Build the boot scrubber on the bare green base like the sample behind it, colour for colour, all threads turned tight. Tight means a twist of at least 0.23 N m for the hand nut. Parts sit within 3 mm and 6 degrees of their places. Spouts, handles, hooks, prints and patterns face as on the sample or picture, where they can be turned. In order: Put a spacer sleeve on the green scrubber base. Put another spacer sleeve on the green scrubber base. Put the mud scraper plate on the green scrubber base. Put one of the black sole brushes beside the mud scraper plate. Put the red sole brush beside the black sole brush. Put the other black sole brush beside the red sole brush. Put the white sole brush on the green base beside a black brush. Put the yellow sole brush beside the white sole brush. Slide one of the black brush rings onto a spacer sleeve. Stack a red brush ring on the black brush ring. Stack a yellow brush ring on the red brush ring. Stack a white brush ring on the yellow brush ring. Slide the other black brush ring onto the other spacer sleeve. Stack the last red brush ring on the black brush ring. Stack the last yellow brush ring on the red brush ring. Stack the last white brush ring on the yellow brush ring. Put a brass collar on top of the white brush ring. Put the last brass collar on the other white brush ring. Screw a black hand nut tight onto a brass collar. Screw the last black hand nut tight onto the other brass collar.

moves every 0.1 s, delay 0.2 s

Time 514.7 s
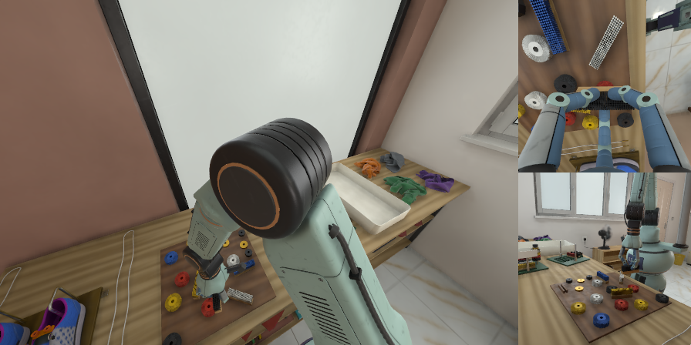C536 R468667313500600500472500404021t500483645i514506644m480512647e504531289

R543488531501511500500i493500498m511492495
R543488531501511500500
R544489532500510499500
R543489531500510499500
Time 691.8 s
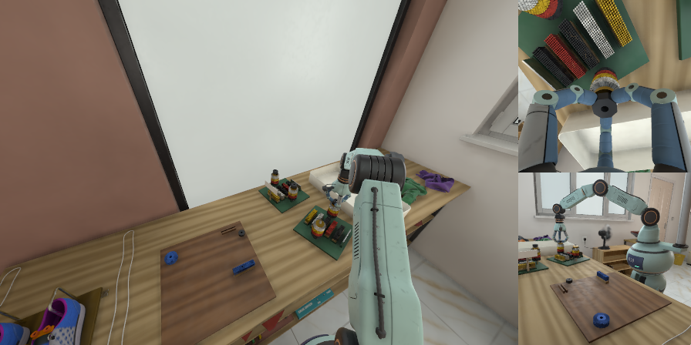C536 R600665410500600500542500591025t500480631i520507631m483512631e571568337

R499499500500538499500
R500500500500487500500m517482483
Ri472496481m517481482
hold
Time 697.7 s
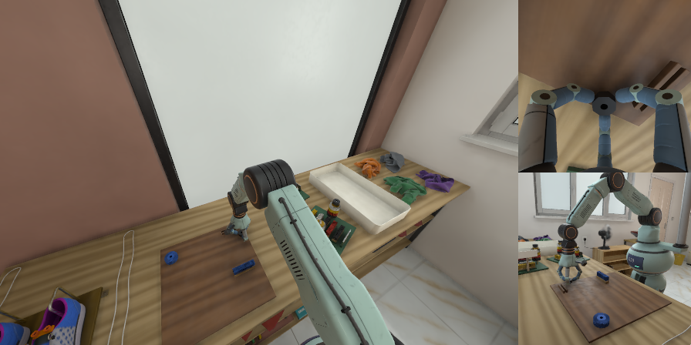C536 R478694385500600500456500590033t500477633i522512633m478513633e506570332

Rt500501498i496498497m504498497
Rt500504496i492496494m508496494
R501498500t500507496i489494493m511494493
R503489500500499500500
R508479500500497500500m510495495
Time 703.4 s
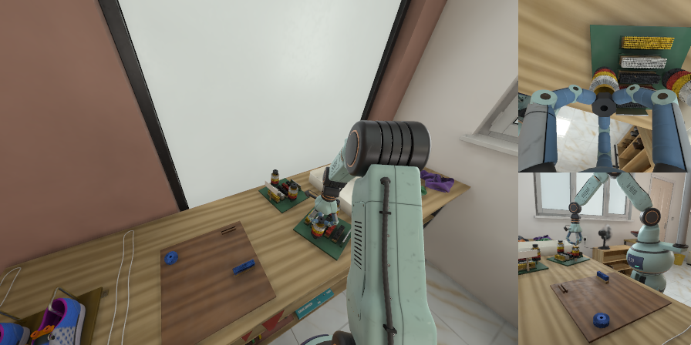C536 R571663380500600501598500521027t500478632i519510632m481510632e555541320

R499501498500552500500
R499501498500552500500
R499501498499552499500
R498501498499553499500
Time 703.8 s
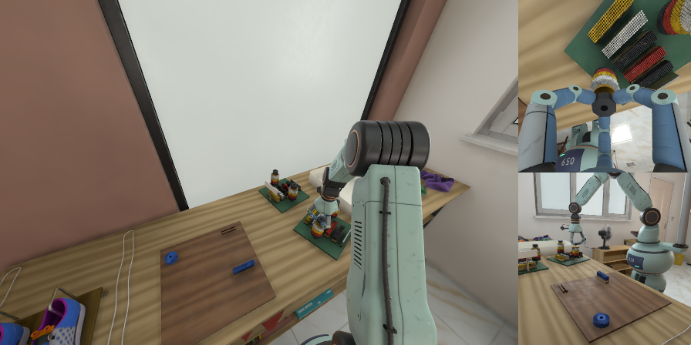C536 R571663380500600501584501446027t500478632i519510632m481510632e555541320

R498501499499552500500
R499501499500549500500
R499501499500531499500
hold
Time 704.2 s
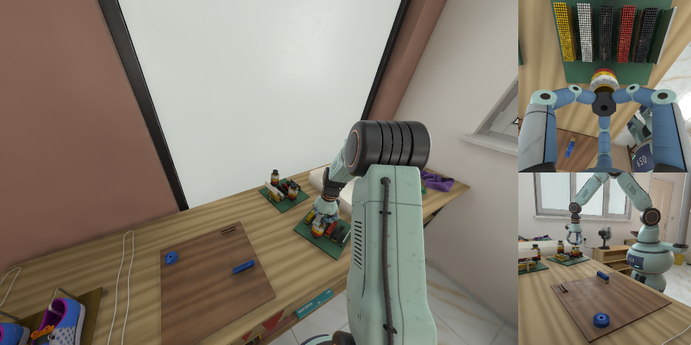C536 R571663380500600500522500402027t500478632i519509632m481511632e555541320

R499501499499501500500
hold
Rt500517488m522485480
hold
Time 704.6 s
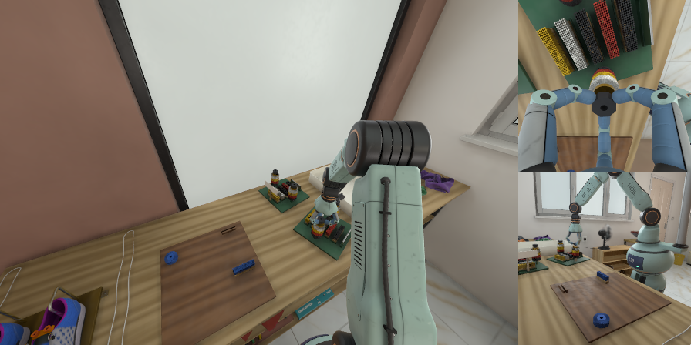C536 R571663380500600501494501400027t500478632i519509632m481510632e555541320

R500500500500500500500
hold
hold
hold
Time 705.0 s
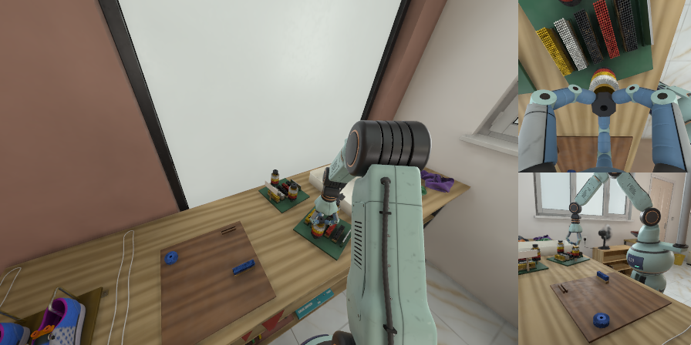C536 R571663380500600501494501400027t500478632i519510632m481510632e555541320

R499500500t500515490i480489484m520487484
R499501499499501500500t500507497i491495495m509494495
R499501500499499500500t500499500i501500500m500500501
R499501501499493500500t500497500i502501500m498501500
R500501501500475500500t500495500i504503500m496502500
R500501501500456501500
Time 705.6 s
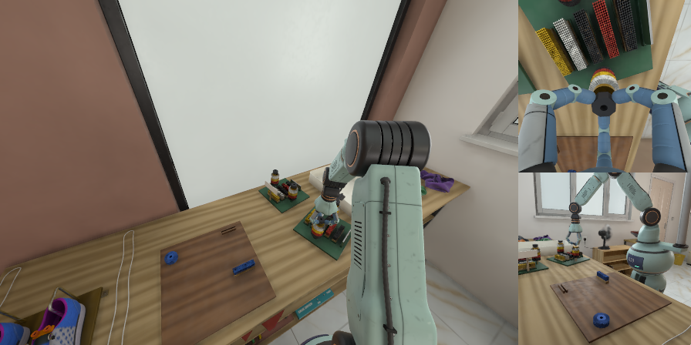C536 R571663380500600500494500400028t500477632i519509632m481510632e555541320

R500500500500447501500m497502500
R500500500500445501500i502501500
R500500500500444500500i501501500
R500500500500445500500t500500501i501501500m500501500
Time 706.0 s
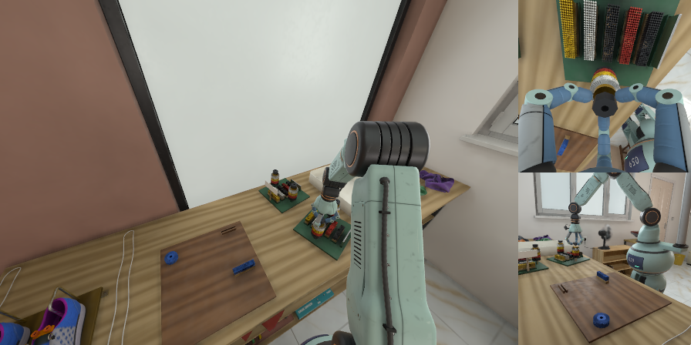C536 R571664380500600500548500412037t500473632i523512632m477512632e555541321

R500500500500444501500
R500500500500445501500i500501500
R501500500500445501500
R500500500500445501500
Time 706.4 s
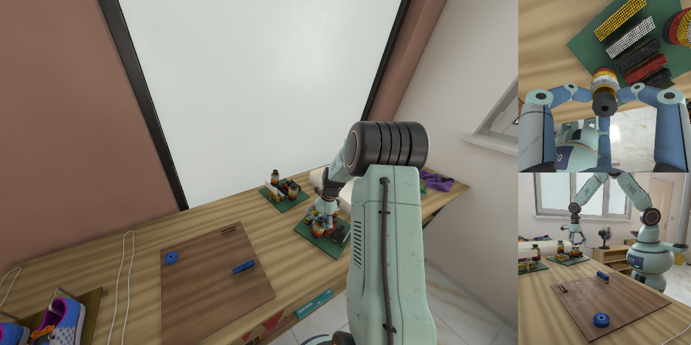C536 R571664380500600500597500477039t500472632i524513632m476513632e555541321

R500500500500445501500
R500500500501445501500
R500500500501445501500
R500500500500446500500
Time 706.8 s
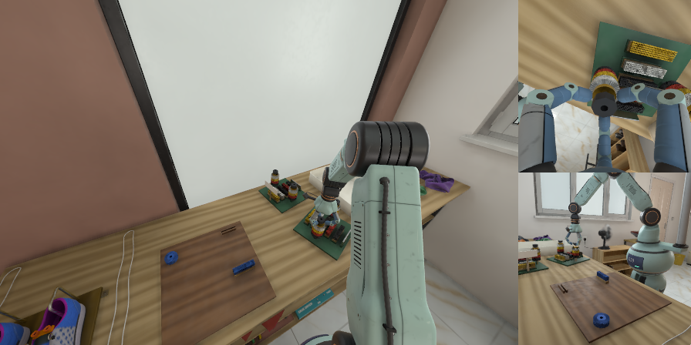C536 R571664380500600500583500556039t500472633i524514632m476513632e555541321

R500500500500445500500
R500500500500444500500
R500500500500444500500
R500500500500446501500
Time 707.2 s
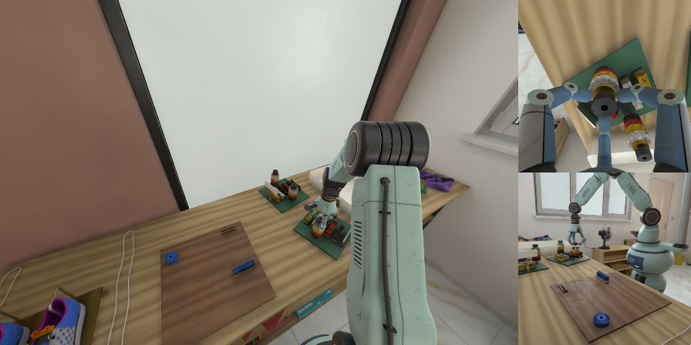C536 R571664380500600500515500599039t500472633i524514632m476513632e555541320

R500500500500445501500
R500500500500445500500
R500500500500444500500
R500500500500445500500
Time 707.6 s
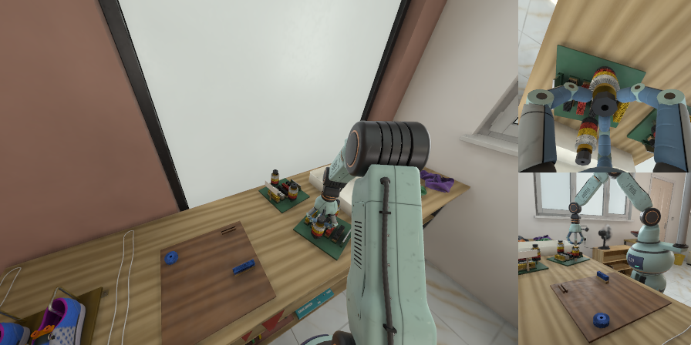C536 R571664380500600500437500578039t500472633i524514632m476513632e555541320

R500500500500444501500
R500500500500444501500
R500500500500446500500
R500500500500445500500
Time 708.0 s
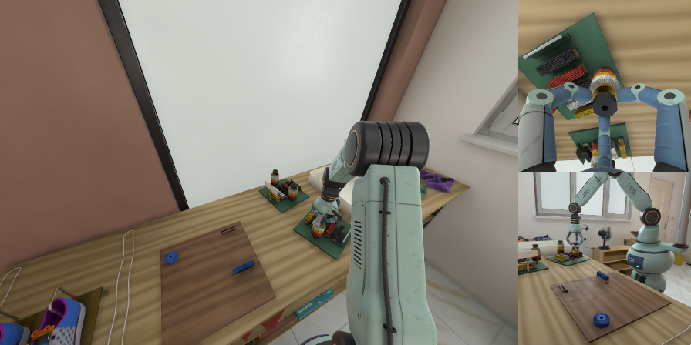C536 R571664380500600500400500504039t500472633i524514632m476513632e555541321

R500500500500445501500
R500500500500448501500t500505500i496498500m504498500
R500500500501466500500
R500500500501486500500t500505500i496498500m504498500
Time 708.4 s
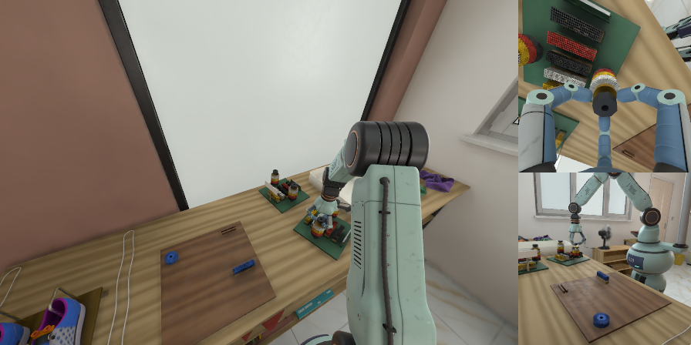C536 R571664380500600500429500430039t500472633i524514632m476513632e555541321

R500500499500497500500t500503500i496497500m504498500
Rt500500499i498499500m500501500
Rt500505496i491495494m510495494
Rt500513491i482490486m519490486
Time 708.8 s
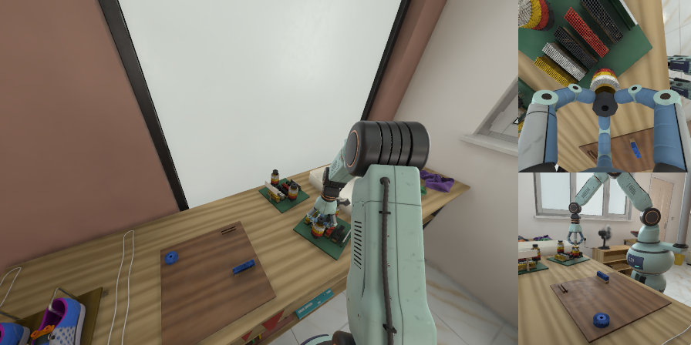C536 R571664380500600500454500411030t500477633i520511633m479511633e555541320

R500500500500504500500i482490486m520489486
R500499500500523500500
R500499500500543500500t500511494i484491489m517491489
R500499500500554499500i483490488m518491488
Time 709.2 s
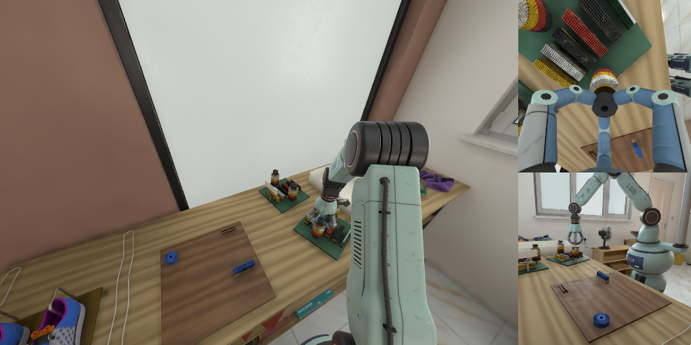C536 R571664380500600500448500414026t500479631i518510631m481510631e555541320

R500499500500556499500t500514492i480489485m520490485
R500499500500554500500t500515490i478488483m522488483
R501499500500556500500t500516490i477488482m522488482
R500499500500555499500
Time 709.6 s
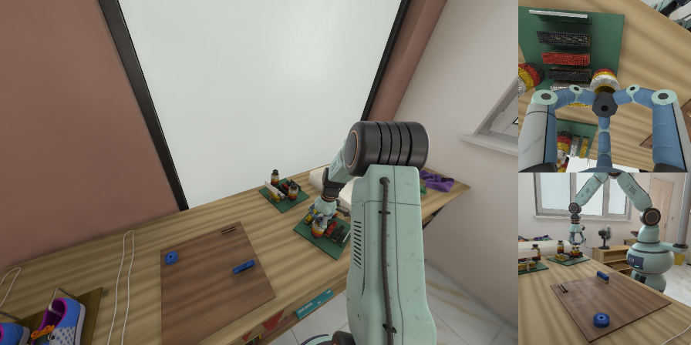C536 R571664380500600500403500477026t500479631i519510631m482510631e555541321

R500499499500555499500
R500499499500554500500
R500499500500555500500
R500499500500556500500
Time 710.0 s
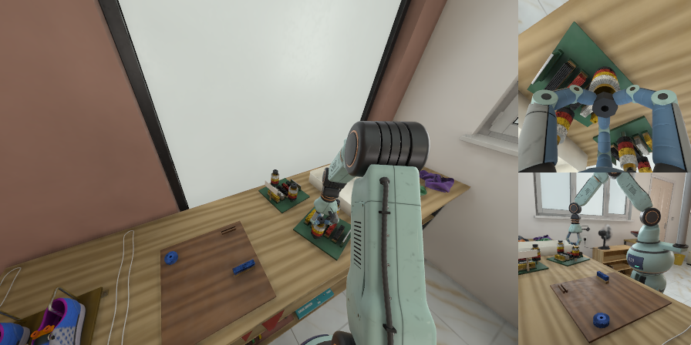C536 R571664380500600500417500556026t500479631i518510631m482510631e555541320

R500499500500555500500
R500499500499555500500
R500499500499555500500
R500499500500555499500
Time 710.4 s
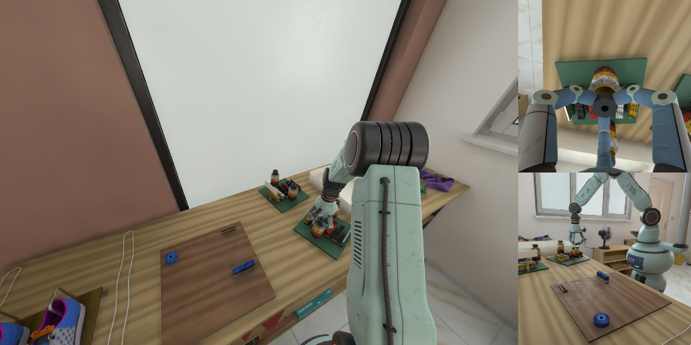C536 R571664380500600500486500599026t500479631i518510631m482510631e555541321

R500499500500556499500
R500499500500555499500
R500499500500555499500
R500499500500554500500
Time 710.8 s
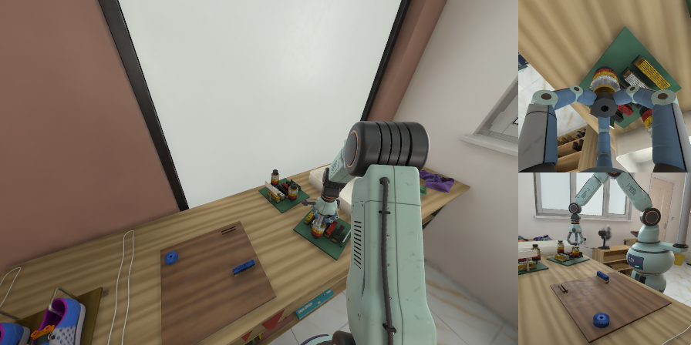C536 R571664380500600500565500576026t500479631i518510631m482509631e555541321

R500499500500554500500
R500499501500555499500
R500499501500555499500
R500499500500556499500
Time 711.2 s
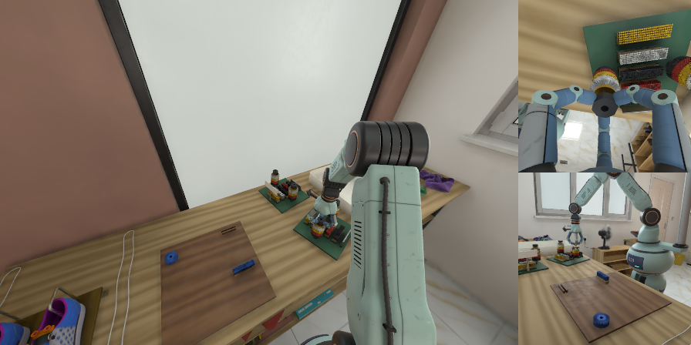C536 R571664380500600500600500505026t500479631i518510631m482509631e555541321

R500499500500556500500
R500499500500556500500
R501499500499556500500
R500499500499556499500
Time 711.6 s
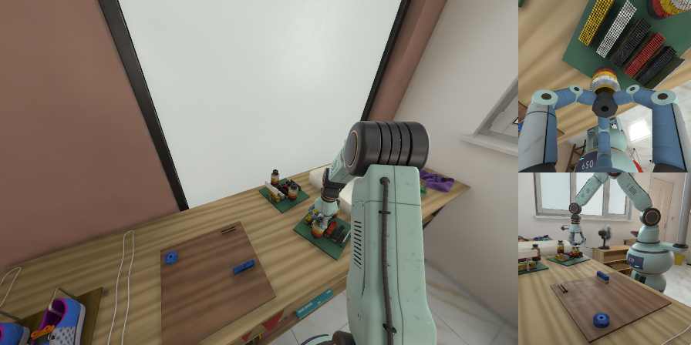C536 R571664380500600501571501430026t500479631i518510631m482509631e555541321

R500499500500551499500t500512492i482490487m518491487
R501499500500534500500t500504498i493496497m507497497
R501499500500513500500t500499500i501500500m499500500
R500499500500501500500t500497500i502501500m498501500
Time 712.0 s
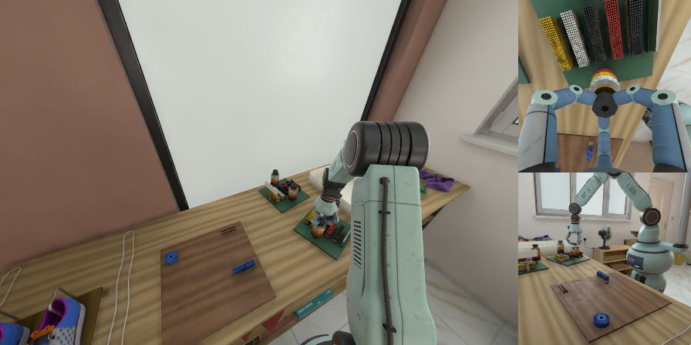C536 R571664380500600500502500400026t500479631i518510631m481510631e555541321

R500500500500493500500t500496500i504502500m497502500
R500500500500474500500m498501499
R500500500500455500500
R500500500500447501500
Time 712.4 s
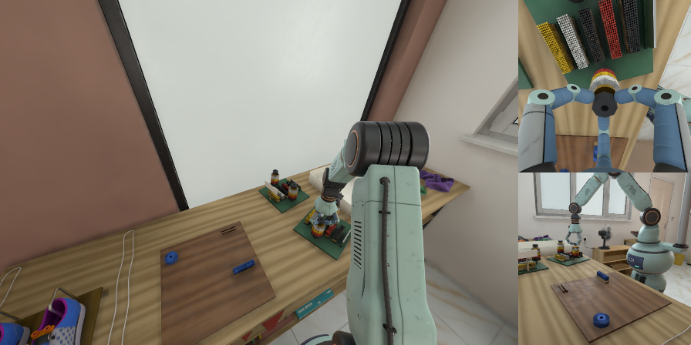C536 R571664380500600500505500400033t500475632i521512632m478511632e555541321

R500500500500446501500t500499500m499501500
R500500500500445500500i501501500m499502501
R500500500500444500500t500499501
R500500500500444501500i501501501
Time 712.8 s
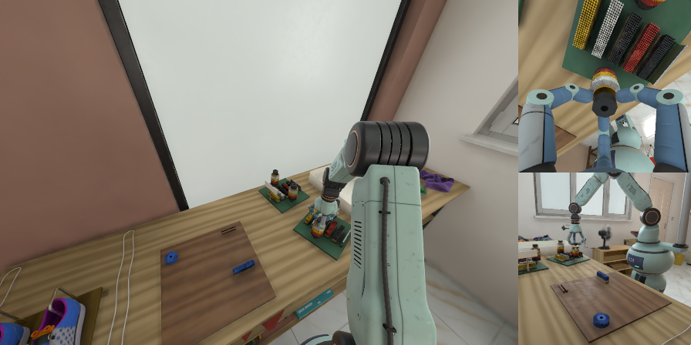C536 R571664380500600500574500433036t500474632i523513632m477512631e555541321

R500500500500444501500
R500500500500445500500
R500500500500446500500
R500500500500446501500
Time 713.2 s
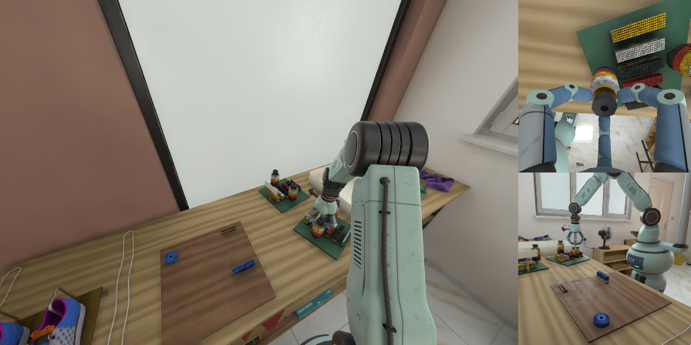C536 R571664380500600500599500511038t500473632i524514633m477513632e555541321

R500500500500445501500
R500500500500444501500
R500500500500444500500
R500500500500445500500
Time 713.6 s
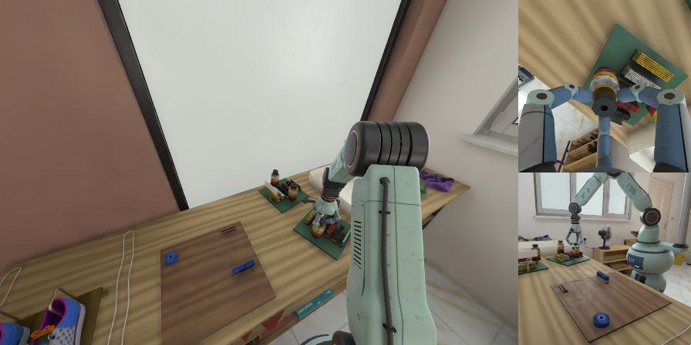C536 R571664380500600500561500579038t500473633i524514633m477513632e555541321

R500500500500446501500
R500500500500445501500
R500500500500445500500
R500500500500446500500
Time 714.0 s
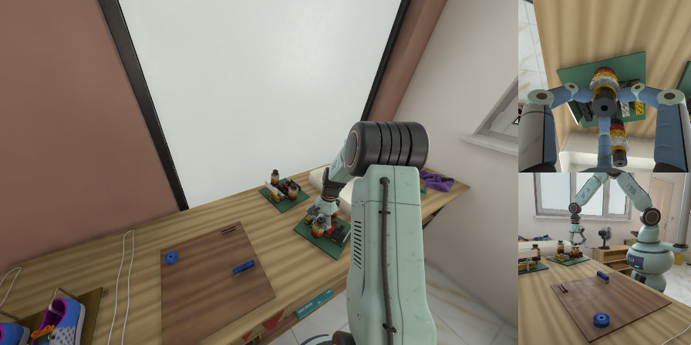C536 R571664380500600500482500598038t500473633i524514633m477513632e555541321

R500500500500445501500
R500500500500445501500
R500500500500444500500
R500500500500446500500
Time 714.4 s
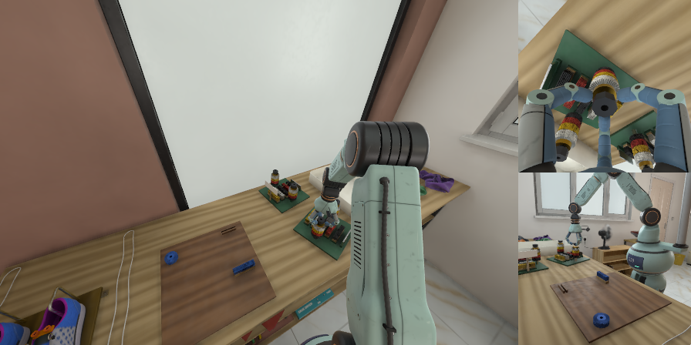C536 R571664380500600500415500553038t500473633i524514633m477513632e555541321

R500500500500446501500
R500500500500445501500
R500500500501445501500
R500500500501446500500
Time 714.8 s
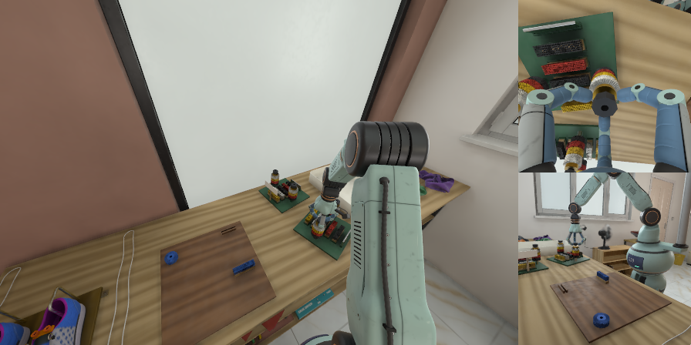C536 R571664380500600500403500474038t500473633i524514633m477513632e555541321

R500500500500449500500t500505500i495497500m504498501
R500500500500467500500
R500500500500486500500t500505500m504498500
Rt500503500i500500499m505497500
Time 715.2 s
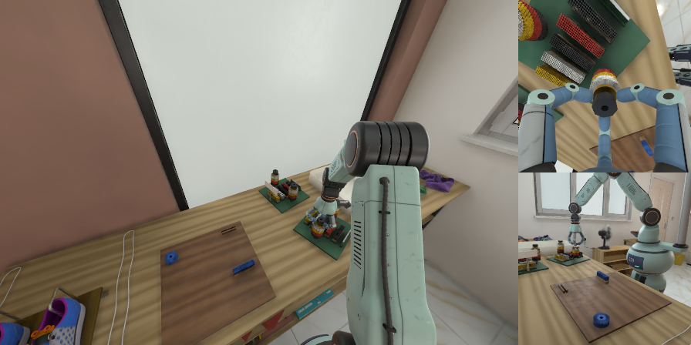C536 R571664380500600500448500415034t500475633i522513633m478513633e555541321

R500500500t500501499i495497497m505497497
R500500500500500500500t500509494i485491490m515492490
Rt500512492i480488486m519490486
R500500500500504500500m518490487
R500499500500523500500i483489488
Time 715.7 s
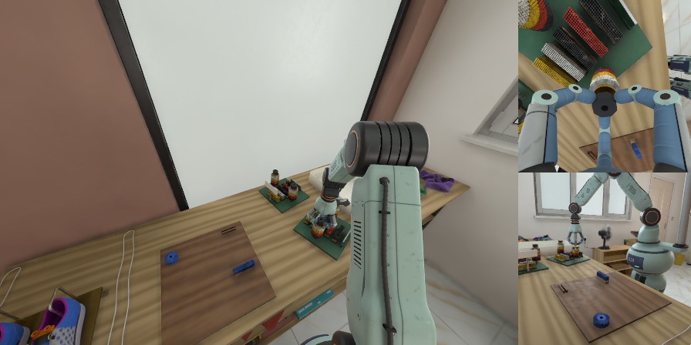C536 R571664380500600500453500411028t500478632i519512632m481511633e555541321

R501499501500543500500m516490488
R501499501500554500500t500512493i482489487m517490487
R501499500500555499500t500514491i480488484m519488484
R501499500500555499500t500515490i478487482m521487482
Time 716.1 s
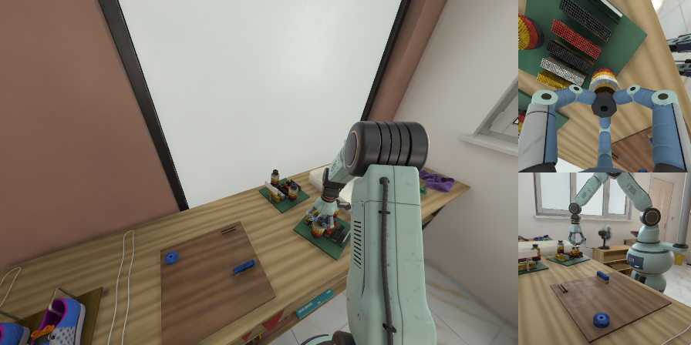C536 R571664380500600500427500432026t500479631i519511632m482511632e555541321

R500499500500555500500t500516489i477486481m522486481
R501499500500555500500
R501499500500555500500
R500499500500555500500
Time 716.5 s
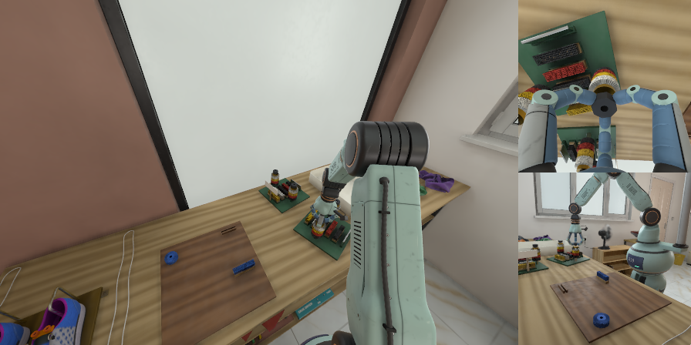C536 R571664380500600500400500508026t500479631i518511632m483511632e555541321

R501499500500555500500
R501499500499555499500
R500499500499556499500
R500499499500556500500
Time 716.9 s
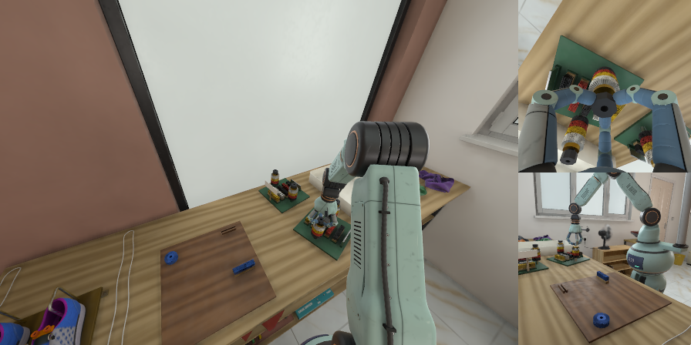C536 R571665380500600500439500579026t500479631i518511631m483511631e555541321

R500499499501555500500
R500499499500556499500
R500499500499556499500
R500499500500555500500
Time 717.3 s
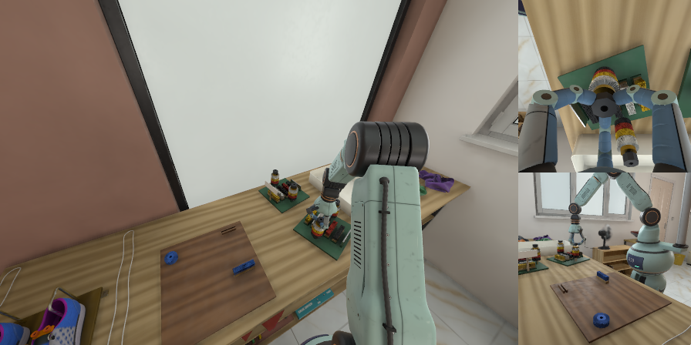C536 R571665380500600500517500599026t500479631i518511631m483511631e555541321

R500499500500555499500
R500499500500555499500
R500499500500556499500
R500499500500555500500
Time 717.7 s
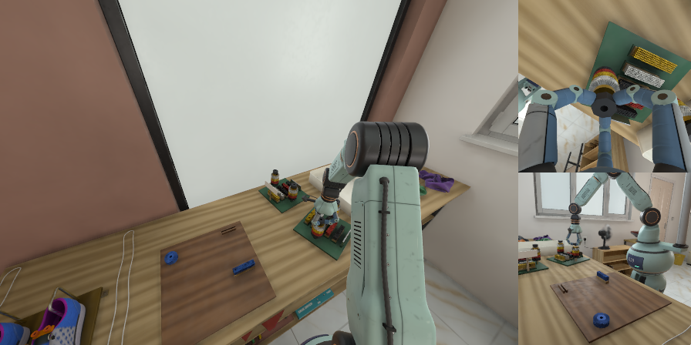C536 R571665380500600500584500554026t500479631i518511631m483511631e555541321

R499499500500555500500
R499499500500555499500
R500499500500555499500i478486482m521485481
R500499500500555499500
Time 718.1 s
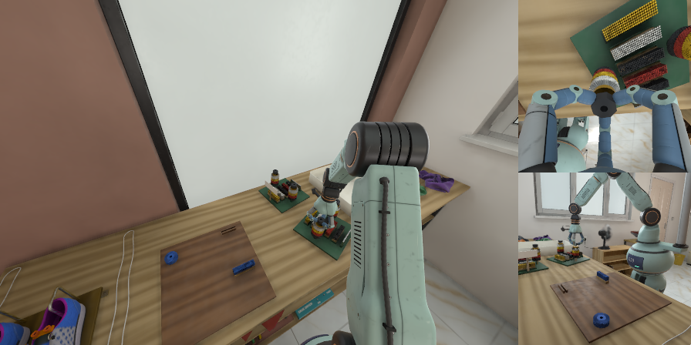C536 R571665380499600500596501473026t500479631i518511631m483511632e555541321

R500499501499555499500
R500499501499555500500
R500499501500552500500t500513492i483489488m517488487
R500499501500534499500t500504498i493496497m507495497
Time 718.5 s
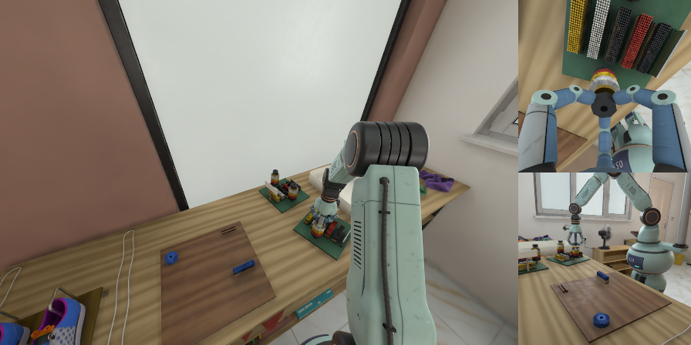C536 R571665380500600500545500411026t500479631i518511631m482510632e555541321

R500499501500512499500t500499500i501500500m499500500
R500499501500501500500t500497500i502501500m498501500
R500500501500493500500t500495500i503502499m496502499
R500500500500474500500
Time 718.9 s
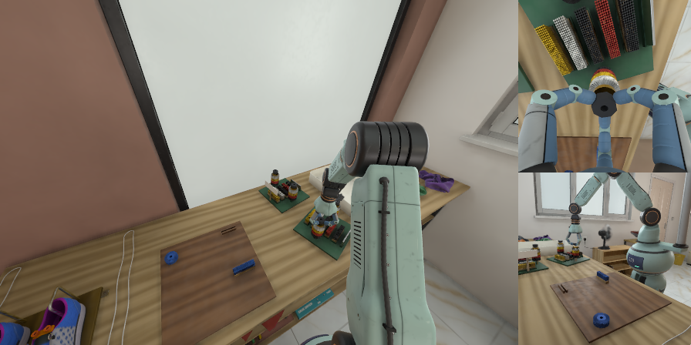C536 R571664380500600500495500400028t500478632i519511632m481511633e555541321

R500500500500455501500t500498500
R500500500500446501500i501500500m498501500
R500500500500446500500i501500501
R500500499500446500500t500499501i501500501
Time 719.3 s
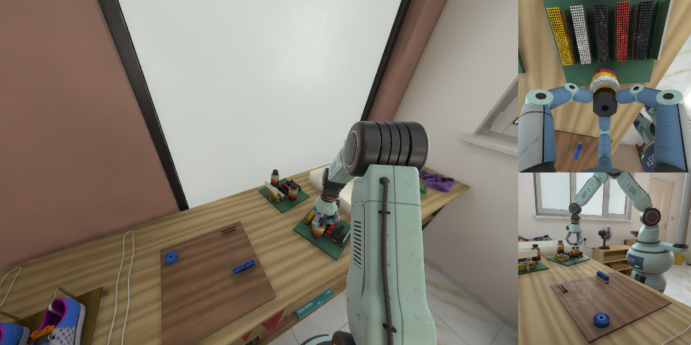C536 R571664380500600500532500405036t500473632i522513632m478513632e555541321

R500500499500445501500
R500500500500444501500m499500501
R500500500500446500500i501500500
R500500500500446500500
